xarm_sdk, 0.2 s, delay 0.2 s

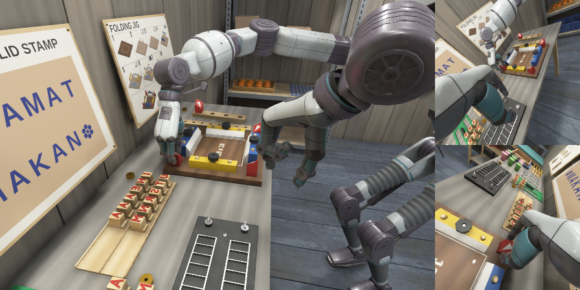R 918 13 57, -6 -16 -98, 36 92 -17, 14, tips 22 33 152, 24 80 154, 9 55 79. L 709 339 213, 0 0 -100, -49 87 0, 26, tips 22 -26 153, 22 -90 155, 9 -54 93. Camera 893 695 479, -14 -86 -50, -99 15 1
right.set_servo_cartesian([918.3, 13.0, 57.1, -169.9, 0.1, 158.4])
right.set_gripper_position(104)
right.move_thumb(22.4, 32.6, 152.4)
right.move_index(23.6, 79.5, 154.3)
right.move_middle(8.5, 55.4, 78.8)
left.set_servo_cartesian([709.5, 339.4, 212.9, -179.9, 0.0, -150.4])
left.set_gripper_position(186)
left.move_thumb(21.9, -25.9, 153.3)
left.move_index(21.8, -90.4, 154.8)
left.move_middle(8.8, -54.3, 92.6)

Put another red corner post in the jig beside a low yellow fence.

right.set_servo_cartesian([918.3, 13.0, 56.7, -170.0, 0.0, 158.5])
right.set_gripper_position(133)
right.move_thumb(22.1, 29.3, 152.6)
right.move_index(23.3, 81.9, 154.6)
right.move_middle(8.5, 55.4, 78.7)
left.set_servo_cartesian([709.7, 339.4, 212.8, -179.9, 0.0, -150.4])
left.set_gripper_position(187)
left.move_thumb(21.8, -26.0, 153.3)
left.move_index(21.7, -90.1, 154.8)
left.move_middle(8.8, -54.5, 92.5)
